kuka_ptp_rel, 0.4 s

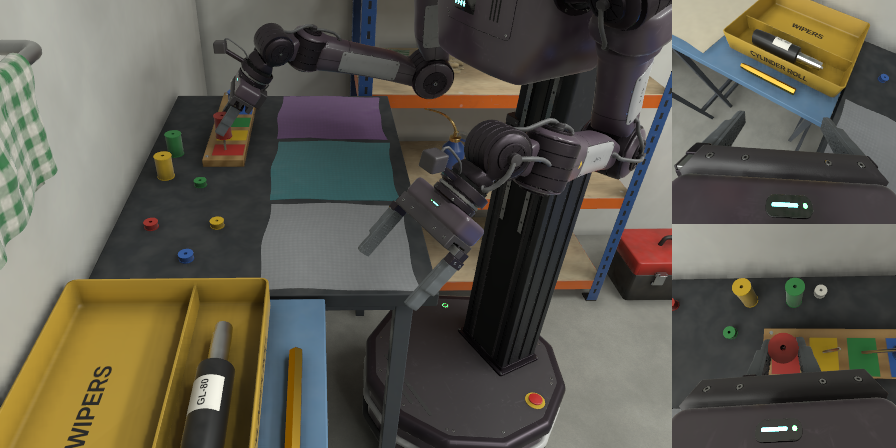R joints -13 4 19 119 -17 -72 23, 476 -367 880, 54 -20 -82, -35 -94 0, 35. L joints -24 -8 18 136 -34 -63 17, 442 261 934, 71 0 -71, 0 -100 0, 110. Torso joints 757. Base. Camera 773 734 1422, -38 -72 -58, -89 46 1

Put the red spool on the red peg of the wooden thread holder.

R: PTP_REL {A1 -1.76, A2 2.42, A3 -2.37, A4 -2.98, A5 2.88, A6 4.13, A7 0.73}
R: GRIP(31.6)
L: PTP_REL {A1 0.03, A2 -0.03, A3 0.05, A4 -0.02, A5 -0.07, A6 0.01, A7 0.01}
